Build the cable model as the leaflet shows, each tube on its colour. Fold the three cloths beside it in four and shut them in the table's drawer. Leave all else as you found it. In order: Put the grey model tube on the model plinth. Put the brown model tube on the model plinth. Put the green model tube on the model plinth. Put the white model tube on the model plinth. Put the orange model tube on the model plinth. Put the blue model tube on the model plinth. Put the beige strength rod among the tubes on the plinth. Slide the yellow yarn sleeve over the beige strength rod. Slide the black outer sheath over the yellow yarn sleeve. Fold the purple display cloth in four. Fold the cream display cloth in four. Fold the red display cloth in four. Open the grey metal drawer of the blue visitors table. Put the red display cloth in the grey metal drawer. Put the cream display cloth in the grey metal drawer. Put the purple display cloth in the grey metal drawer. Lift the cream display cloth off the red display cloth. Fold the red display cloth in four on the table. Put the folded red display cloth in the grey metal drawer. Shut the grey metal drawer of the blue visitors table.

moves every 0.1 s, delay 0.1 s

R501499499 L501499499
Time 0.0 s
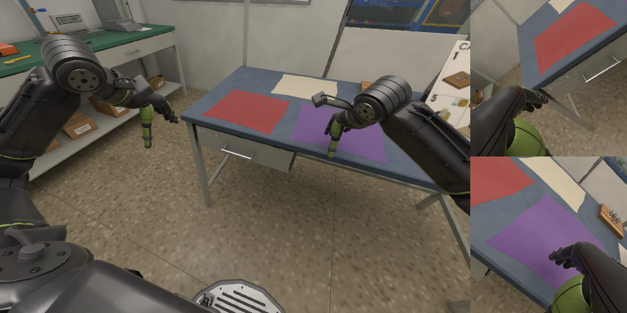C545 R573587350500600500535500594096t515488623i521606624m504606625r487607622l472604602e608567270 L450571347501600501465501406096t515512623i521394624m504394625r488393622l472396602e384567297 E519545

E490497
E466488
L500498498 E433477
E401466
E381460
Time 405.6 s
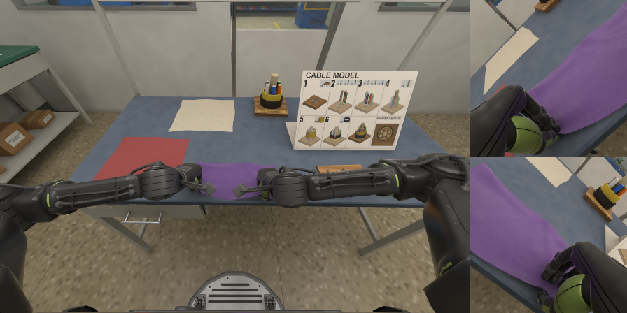C548 R522626323500600500495500600007t516540620i521560623m504564624r487562622l472564609e601570296 L468625329501600504480504402000t515460625i522453625m505450625r487453622l472451609e388579285 E500548

R500499501t498489505i501503503m500499502r500497500l500497500
R500499501t498489506i501502503m500499502
Rt499492505i501500502m500498502r500496500l501496500
R500499501t500500501i500496500m500496500
Rt501504499i500496499m500499500r500495500l500495500
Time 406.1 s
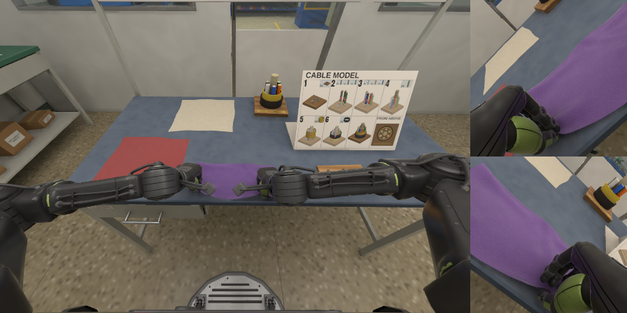C548 R522626323500600500495500600010t515535625i521559626m504560626r487558622l472560609e600570296 L468625329501600504480504402000t515460625i522453625m505450625r487453622l472451609e388579285 E500548

R500499501t501513496i499492498m500497499r500495500l500495500
Rt502520493i499489496m500495498
Rt500501501i500497500m500495500r500495500l500496500
Rt500494502i500501501r500494500l500495500
Rt500499500i500498499m499500500r500499500l500498500
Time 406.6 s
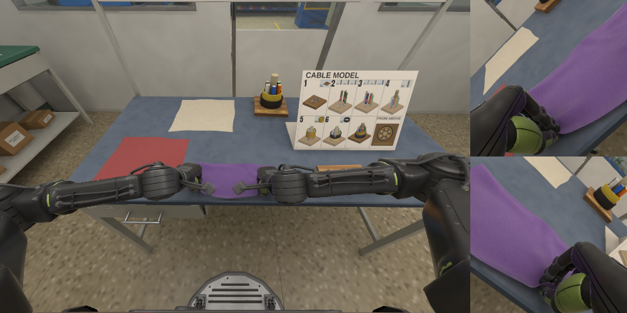C548 R522625324500600500495500600000t515541624i521555625m504556625r487552622l472554609e600570296 L468625329501600504480504402000t515460625i522453625m505450625r487453622l472451609e388579285 E500548

Rt501512496i499493497m500498498r500499499l500499500
Rt502521492i499489496m500496498
Rt502521491i499489496m501495498
hold
Ri500488495
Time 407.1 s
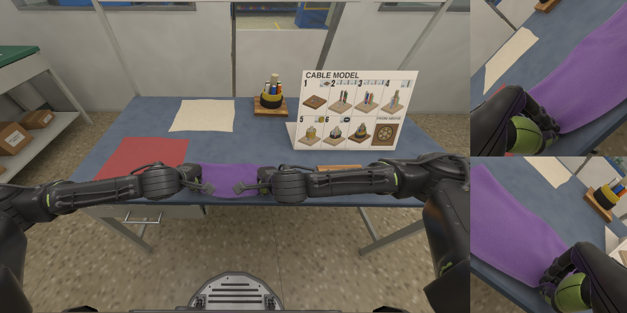C548 R522625324500600500495500600000t515543623i521554625m505554624r487549621l472552609e600570296 L468625329501600504480504402000t515460625i522453625m505450625r487453622l472451609e388579285 E500548

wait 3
R500499500
R500497501 L500498500
R500494502 L500495501
R500491504 L500492504
R500489505e501491502 L500489505
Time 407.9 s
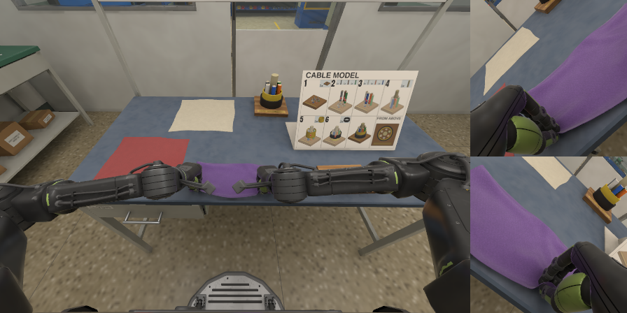C548 R522624325500600500495500600000t516544623i522554625m505554624r487549621l472552609e600568296 L468624329500600504480504402000t514460625i522453625m505450625r487453622l472451609e388578285 E500548

R500487508e500488503 L500487508501500500500
R500486511501500500500 L500486511
R500486513 L500486512501500500500
R500487514502500500500 L501486512502500500500
R500487514 L501487512
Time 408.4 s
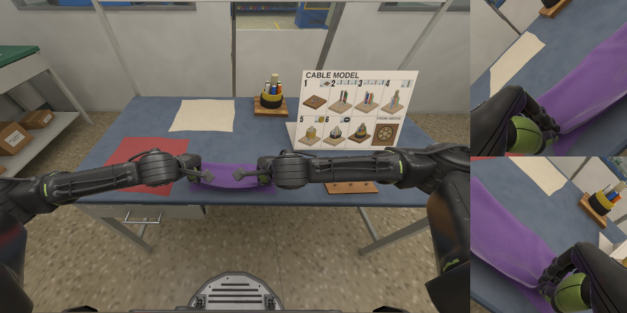C548 R522617331500600501495499600000t516544623i522554625m505554624r487549621l472552609e600564297 L468618335500600505480505402000t514460625i522453625m505450625r487453622l472451609e388575288 E500548

R500486514502500500500 L500487512502500500500
R500486513502500500500 L499487513
R500487513 L500487513502500500500
R500487514502500500500 L500486512
R499487514 L500486512502500500500
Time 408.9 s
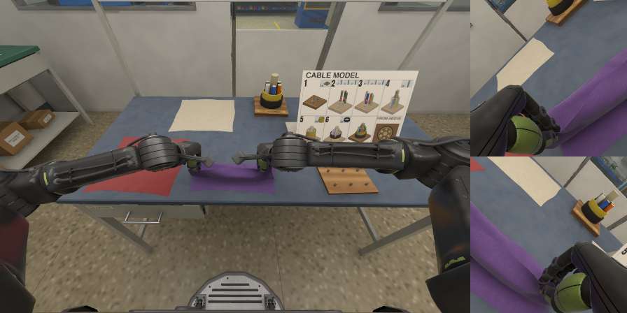C548 R522611339500600504495496600000t516544623i522554625m505554624r487549621l472552609e599560298 L468611342500600508480508402000t514460625i522453625m505450625r487453622l472451609e390572290 E500548

R499487513502500500500 L500487512
R500486513 L500487513502500500500
R500486513502500500500 L500486513
R500487514e498491502 L500487512502500500500e503492505
R500488514502500500500 L500488513e503492505
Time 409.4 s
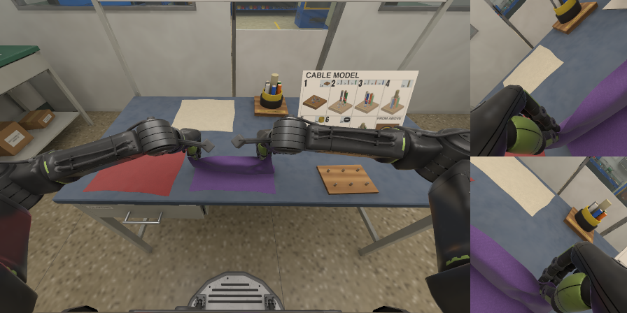C548 R522605346500600507495493600000t516544623i522554625m505554624r487549621l472552609e598558299 L468605348500599511480510403000t514460625i522453625m505450625r487453622l472451609e391570292 E500548

R500489515502500500500 L500489513502500500500
R500491516502500500500 L500491515
R500492517502500500500 L500493516502500500500
R500495517503500500500 L500495516503499500500
R500497517 L500497516
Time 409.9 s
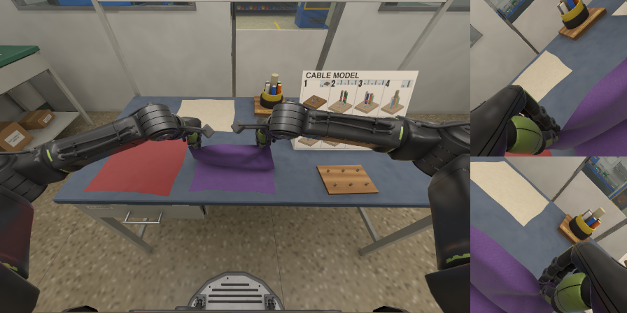C548 R522600356500599510495490599000t516544623i522554625m505554624r487549621l472552609e596555301 L468600357501599514480514403000t514460625i522453625m505450625r487453622l472451609e394567295 E500548

R501498515502500500500 L500498515502500500500
R500498514 L500498513
R500499511502500500500 L500498510502500500500
R500499509 L500498508502500500500
R500499506502500500500 L500499506
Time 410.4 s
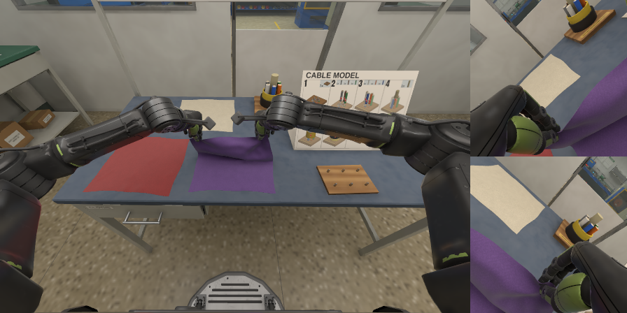C548 R522599363500599513495487599000t516544623i522554625m505554624r487549621l472552609e594556302 L468599365501599517480517403000t514460625i522453625m505450625r487453622l472451609e396568296 E500548

R500498504 L500499504501500500500
hold
hold
hold
hold
hold
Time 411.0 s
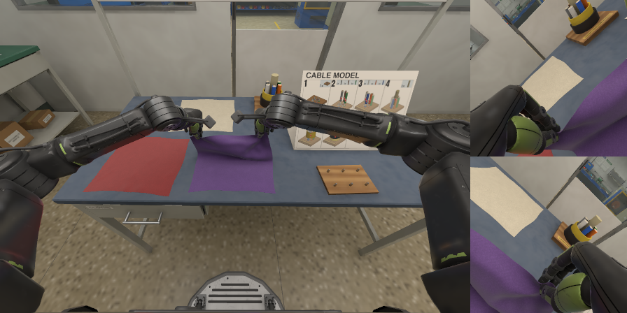C548 R522599365500599514495486599000t516544623i522554625m505554624r487549621l472552609e594556302 L468599367501598518480518404000t514460625i522453625m505450625r487453622l472451609e396568297 E500548

L500498498
L501497497
L501497497
hold
hold
hold
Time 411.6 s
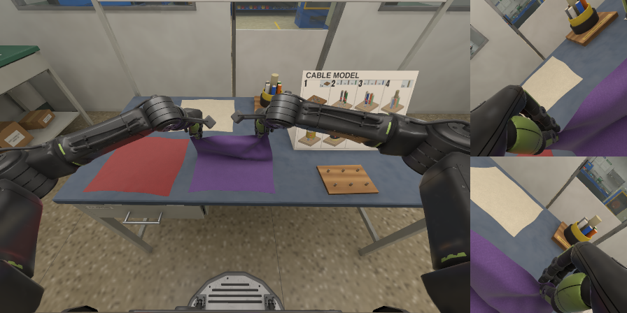C548 R522599365500599514495486599000t516544623i522554625m505554624r487549621l472552609e594556302 L469599366501598518480518404000t514460625i522453625m505450625r487453622l472451609e396568297 E500548

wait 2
R501499497 L500499496
R501499494 L499499493501500500500
R502499490501500501500 L499499490502500500500
R502499486502500501500e507498496 L499500487502500500500
R502501483503500500500 L499502484502500500500e493500494
R502504482503500500500 L499504482502500500500
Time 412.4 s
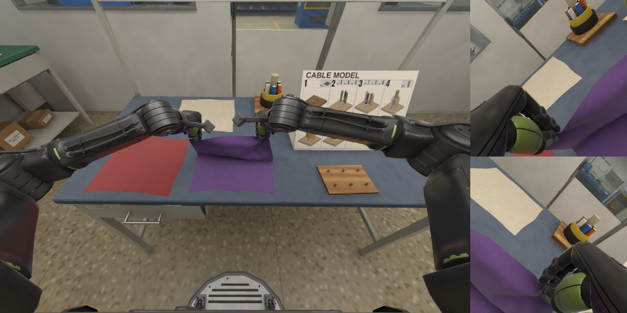C548 R522599361500599516495484599000t516544623i522554625m505554624r487549621l472552609e597555300 L468599362501598520481520404000t514460625i522453625m505450625r487453622l472451609e393568294 E500548

R502508482502500500500 L500507482502500500500
R501511483502500500500 L500511483502500500500
R501512484 L500512485502500500500
R500513485501500500500 L500512485502500500500
R500512485502500500500 L500512485502500500500
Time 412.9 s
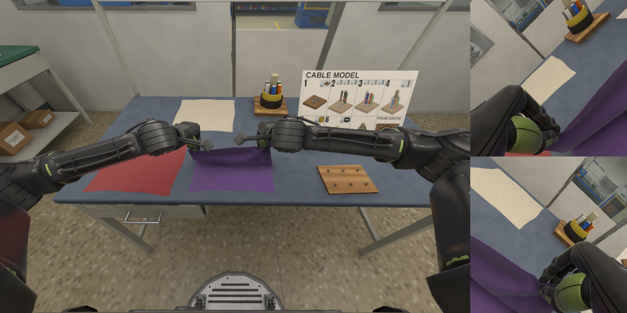C548 R523604353500598520495480598000t516544623i522554625m505554624r487549621l472552609e599559298 L468604354501597524480524405000t514460625i522453625m505450625r487453622l472451609e390572290 E500548

R500513484502500500500 L500512484502500500500
R500512484502500500500 L500512484502500500500
R500512485502500500500 L500512485502500500500
R500512485502500500500 L501512485502500500500
R500513485502500500500 L501513484502500500500
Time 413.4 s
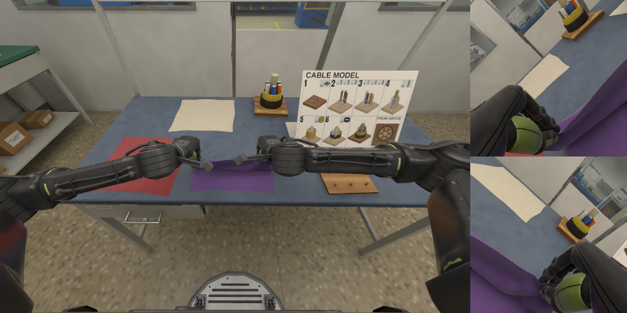C548 R523612345500597524495476597000t516544623i522554625m505554624r487549621l472552609e600565297 L467611346501596528481528406000t514460625i522453624m505450625r487453622l472451609e388576286 E500548

R501513485502500500500e500507498 L500512485502500500500
R501512485502500500500 L500512485502500500500
R500512484502500500500 L500512485502500500500
R500513484502500500500 L501512485502500500500e498506494
R500511486502500500500 L501510486502500500500e498505495
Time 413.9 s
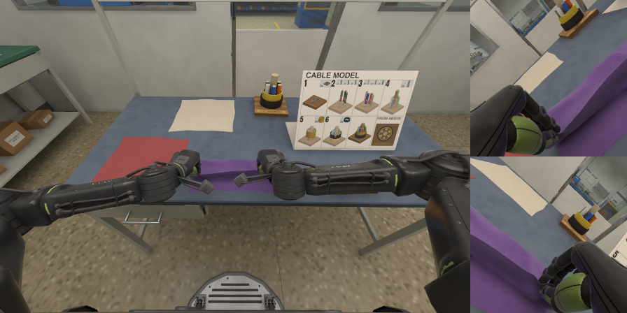C548 R523619337500596528495472596000t516544623i522554625m505554624r487549621l472552609e601570295 L467619338501595531481531407000t514460625i522453624m505451625r487453622l472451609e386581282 E500548

R500509488502500499500 L500509487502500500500e499505495
R500508489502500500500 L500507489
R500506492 L500505492501500500500
R501505494501500500500 L500504494
R500503495 L500503495501500500500
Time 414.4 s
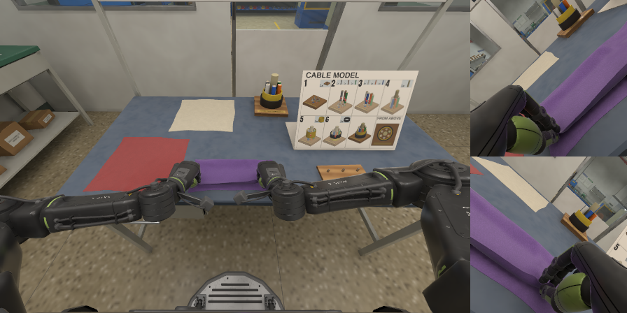C548 R523623332500595531495469595000t516544623i522554625m505554624r487549621l472552609e600574294 L467623333501594534481534408000t514460625i522453624m505451625r487453622l472451609e386583280 E500548

hold
hold
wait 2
R501498498t502516493i498489495r500501500 L501499498t503476490i498510495m500506497l500499500
R501498496499500500500t500506498i499496498m500500499r500505501l500504500 L501499497499500501500t502486494i499503498m499501498r500496500l500496500
R500497495498500499500t500495501i499503500m499504501r500508500l501506500 L501498495498501501500t501501499i499490502m499493500r500493500l499489501
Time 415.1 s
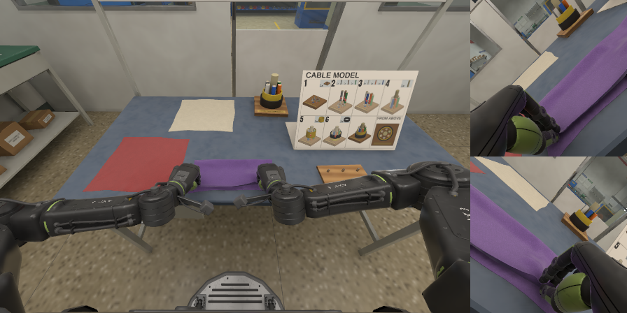C548 R523624331500595531495469595000t516544623i522554625m505554624r487550621l472552609e600574294 L467624332501594534481534408000t515460625i523453625m505450625r487453622l472450609e386584280 E500548

R500497494497500499500t500489502i500506500m499507501r500511500l500511500 L501497494497501500500i499493501m499494500r500493500l499494500
R500497494497499500500t500487502i499507500m500507501l501507500 L500497493496500500500t501509500i499487500m500489500r500490500l500490500
R501496494496500500500t500490501i500506500r500506500l500507500 L500496494495500500500t501508500i499492499m500494500r500493500l501495499
R501496493495500500500i500504500m500503500r500503500l500504500 L500495493495500500500t500508500i499492499m500493500r500492500l501493500
R500495491494500500500t500496500i500504500m500504500r500504500l500505500 L500495493494500500500t500505500i500495500m500496500r500494500l500494500
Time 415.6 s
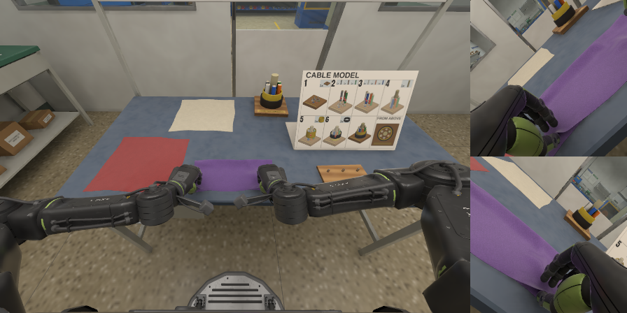C548 R523623328500597525495475597016t515531625i521562625m504562625r487562621l473563609e601573294 L468623329501596528480527406013t515467624i521439625m504439625r487441622l472438609e385582280 E500548

R500494492493500500500 L500494493494500500500t500504500i500496500m500496500r500494500l500494500
R500493494494500500500t500495500i500505500m500505500r500506500l500505500e501489503 L499492494494500500500t500506500i500495500m500494500r500493500l500493500
R501489496495500500500t500496500i500504500m500504500l500505500e502489502 L499488496494500500500t500506500i500495500m500494500r500494500l500494500
R501486497495500500500t500495500i500505500m500505500r500505500l500505500e502488502 L499485498494500500500t500506500i500495500m500494500r500495500l500495500
R502484499495500500500t500495500i500505500m500505500r500505500l500505500e503489501 L498484499495500501500t500506500i500494500m500495500r500495500l500495500
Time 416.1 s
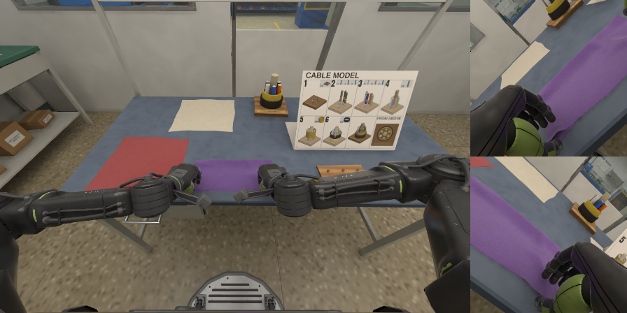C548 R523619325500599514495486599027t515526625i521568625m504568625r487569621l473571609e601568295 L467619326501599517480517403028t515475624i521432625m504431625r487431622l472429609e385578282 E500548

R502484500495500500500t500495500i500505500m500505500r500505500l500504500e503488501 L497484500495500501500t500506500i500494500m500495500r500494500l500495500
R502485502495500500500t500494500i500505500m500505500r500505500l500505500 L497485502496499500500t500505500i500495500m500495500r500495500l500495500
R502486504496499500500t500495500i500504500m500505500r500504500l500505500 L495486505497499500500t500505500i500495500m500495500r500495500l500495500
R502488507498498500500t500496500i500504500m500504500r500504500l500504500 L493489507498499500500
R502489510499498500500t500496500i500504500m500504500r500504500l500504500 L492490508498499500500t500504500i500497500m500497500r500497500l500496500
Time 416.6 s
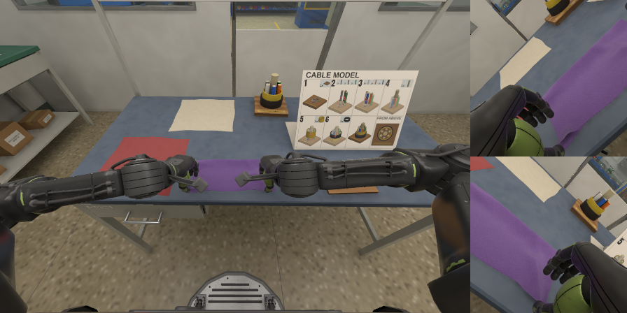C548 R524612326500600506493494600042t515518624i521575625m504576625r487576621l472578609e603563295 L465611327500600509480509402044t515482624i521424625m504424625r487423622l472421609e384573284 E500548

R502490511499498500500 L492491508
R502490511499497500500t500496500i500503500m500503500r500503500l500503500 L492490510t500503500i500497500m500497500r500497500l500497500
R502490511500497500500 L493491509499499500500
R503491511500497500500t500497500i500503500m500503500r500503500l500503500 L493491509t500503500i500497500m500497500r500497500l500498500
R503491511 L492490509499499500500
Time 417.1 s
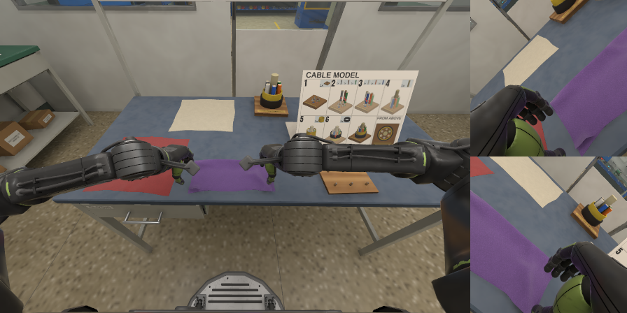C548 R525607331500600504489496599051t515514625i521579625m504580625r487580621l472582609e604560295 L461607332500600507482507402051t515486624i521420625m504420625r487420622l472417609e383570283 E500548

R502491511499498500500t500497500i500503500m500503500r500503500l500503500 L492490509t500503500i500497500m500497500r500497500l500497500
R502490511499497500500 L492491509499499500500
R502490511500497500500t500497500i500503500m500503500r500503500l500502500 L492491509t500503500i500497500m500497500r500497500l501497500
R502491510500497500500i500502500 L493491508499500500500l501499500
R502493508t500498500i500502500m500502500l500502500 L494492507499500499500r500498500l500499500
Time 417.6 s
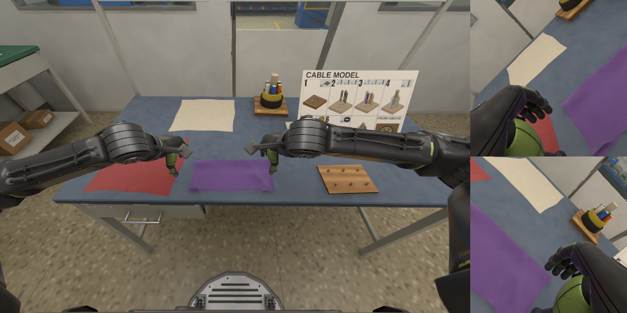C548 R526602338500600503484497599059t515510625i521584625m504584625r487584621l472586609e605557294 L456602338500600505483505402059t515490624i521416625m504416625r487416622l472413609e381566282 E500548

R501493507500498500500 L495494506499499500500
R501494505i500501500r500501500 L496495504t500501500i500499500m500499500l500499500
R501496504500499500500 L497496503
R501497502 L498496502
hold
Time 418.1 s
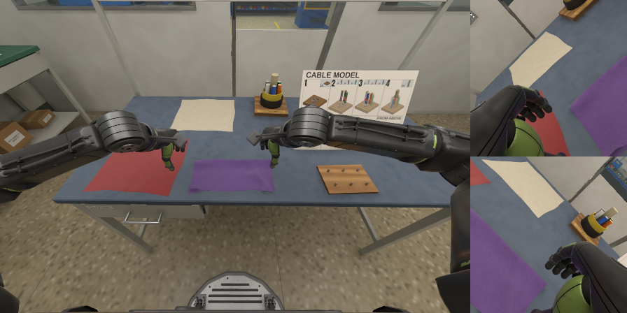C548 R526600342500600502481498598062t515509625i521585625m504585625r487586621l472588609e605556294 L454600340500600504484503401062t515491624i521415625m504415625r487414622l472412609e381565282 E500548

hold
hold
B503501500
R501499500 B511505499
B523510499
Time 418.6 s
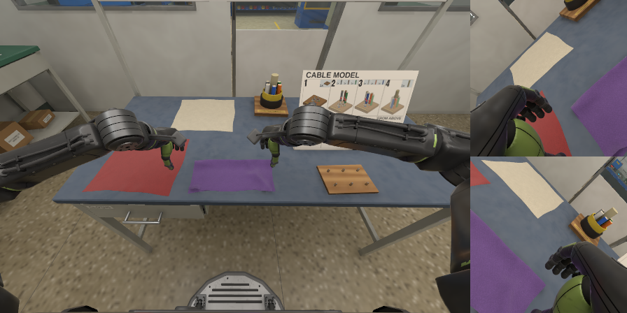C548 R526599342500600503481497598062t515509625i521585625m504585625r487586621l472588609e605556294 L454599341500600504484504401062t515491624i521415625m504415625r487414622l472412609e381565282 E500548

R498501503499500500500 B535515498
B544519498
R498501503 B551522498
B553523498
B554523497
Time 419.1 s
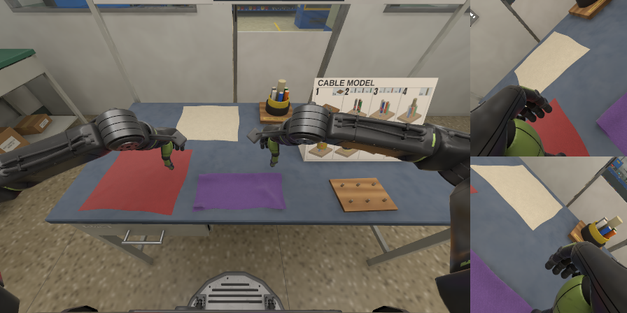C548 R526600342500600502481498598062t515509625i521585625m504585625r487586621l472588609e604556297 L454600341500600504484503401062t515491624i521415625m504415625r487414622l472412609e380565285 E500548

B550521497
B545519498
B535515498
B525510498
B513505499
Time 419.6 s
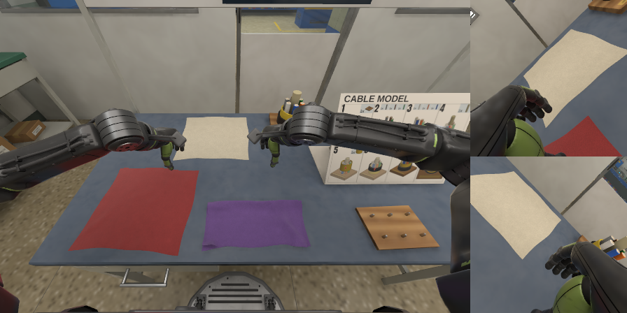C548 R527600341500600501481499598062t515509625i521585625m504585625r487586621l472588609e606555293 L454600340500600503484503401062t515491624i521415625m504415625r487414622l472412609e381565281 E500548

hold
hold
hold
hold
hold
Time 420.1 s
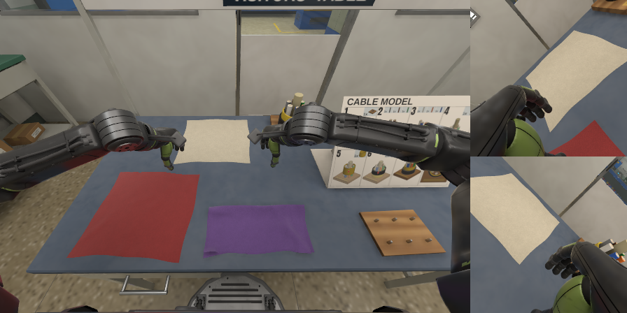C548 R526599342500600502481498598062t515509625i521585625m504585625r487586621l472588609e605556294 L454599341500600504484504401062t515491624i521415625m504415625r487414622l472412609e380565282 E500548

hold
L500499499
hold
hold
R500499500 L500499500
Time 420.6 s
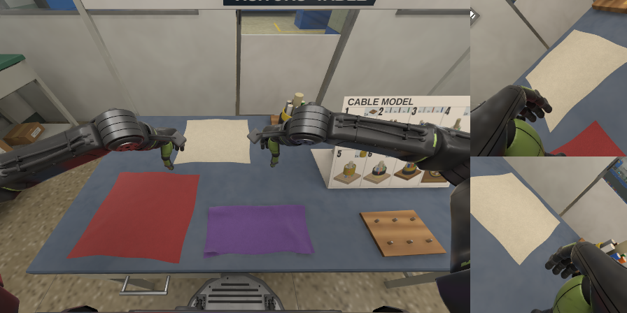C548 R526599342500600502481498598062t515509625i521585625m504585625r487586621l472588609e605556294 L454600341500600504484504401062t515491624i521415625m504415625r487414622l472412609e381565282 E500548

R498500504 L500500504
R496501508 L500501508
R494503513500501500500 L500503514
R492504517 L500503519500499500500
R489504522500502500500 L500504524
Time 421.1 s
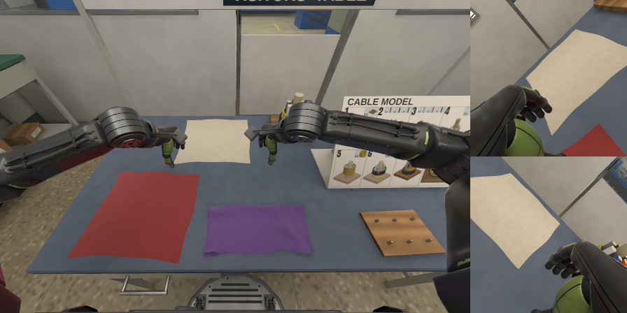C548 R524601347500600502482498598062t515509625i521585625m504585625r487586621l472588609e601557297 L454601346500600503484503401062t515491624i521415625m504415625r487414622l472412609e383566284 E500548

R487505527 L499505528500499500500
R486506529500502500500 L498506530500499500500
R486506529 L499506530
R487505528501502500500e478500512 L499505530500499500500
R487505528501502500500 L499505530e514500514
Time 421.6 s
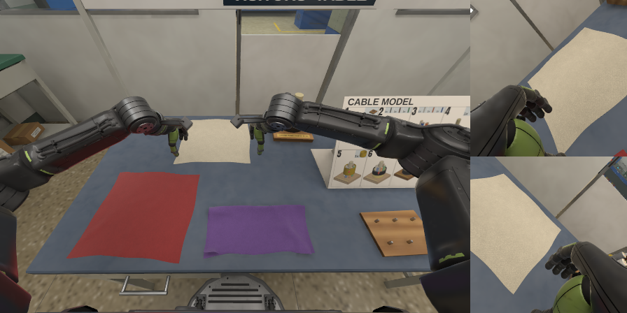C548 R517604361500600500485500599062t515509625i521585625m504585625r487586621l472588609e590558304 L453604361500600502485502401062t515491624i521415625m504415625r487414622l472412609e389569290 E500548

R487505528501502500500 L499505530501499500500
R486505528501502500500 L499505530501498500500
R486506528500502500500 L499507530
R487506529500502500500 L499506530
R488509528501502500500 L499508529500499500500
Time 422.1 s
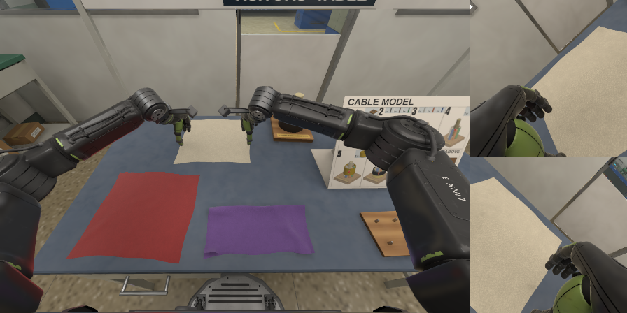C548 R510608377500600500488500599062t515509625i521585625m504585625r487586621l472588609e575560309 L453608378500600502488502401062t515491624i521415625m504415625r487414622l472412609e398569297 E500548

R490511526 L499511527
R494514522501501500500 L499514522
R497516517 L499516516
R498515513 L500514512
R500512510 L500512509
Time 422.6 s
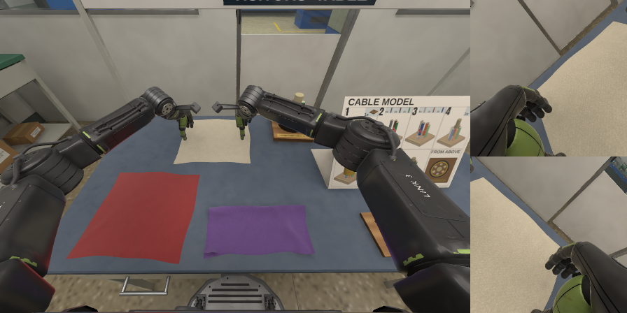C548 R506616389501600500490500600062t515509625i521585625m504585625r487586621l472588609e563564311 L452616390500600501488501401062t515491624i521415625m504415625r487414622l472412609e406572302 E500548

R501509507 L500509506
R501507504 L500506504
hold
hold
hold
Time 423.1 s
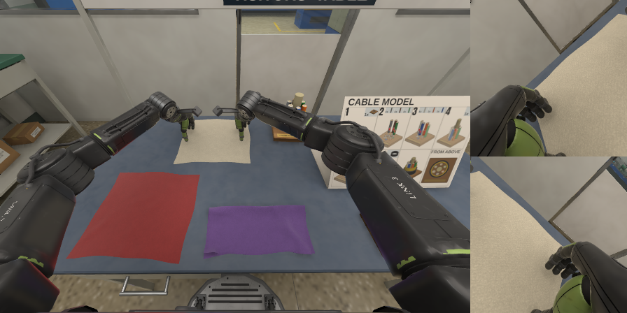C548 R506620393500600501490499600062t515509625i521585625m504585625r487586621l472588609e561565311 L452620393500600501488501401062t515491624i521415625m504415625r487414622l472412609e408573303 E500548

L501499499
L501499499
hold
R501498499
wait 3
R501500499 L501500499
R501502499 L501501499
R501505498500500501500 L501503500
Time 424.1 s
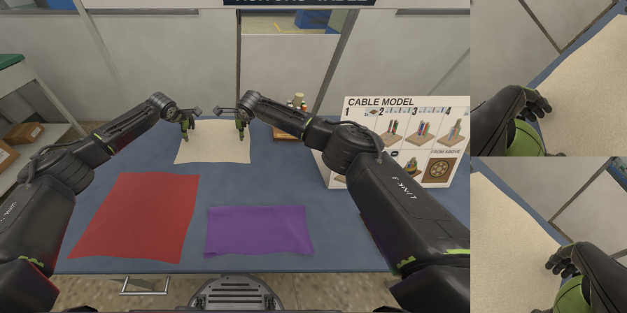C548 R506620393500600501490499600062t515509625i521585625m504585625r487586621l472588609e561566311 L452620394500600501489502401062t515491624i521415625m504415625r487414622l472412609e409573303 E500548

R501506498 L501504500
R501506499 L501505500
R501506499 L501505500
R501505499 L501504500
R501504499 L500503499
